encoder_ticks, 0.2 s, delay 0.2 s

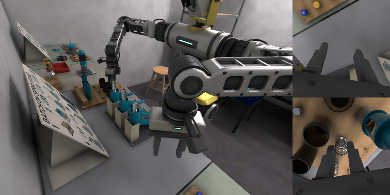R joints 93 78 -116 124 -104 71 -86, 323 -322 42, 0 -1 -100, -71 -70 0, 22. L joints 111 54 -112 95 -78 84 -92, 468 290 184, 0 0 -100, 76 -65 0, 48. Torso joints 417. Base. Camera 672 426 497, -54 -63 -56, -80 60 8
3106,2936,723,3463,870,2852,1069,22,3309,2660,773,3126,1159,3006,997,48,417,0,0,2048

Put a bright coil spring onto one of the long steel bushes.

3215,2909,747,3504,964,2945,1109,12,3309,2660,772,3126,1159,3006,997,48,417,0,0,2048
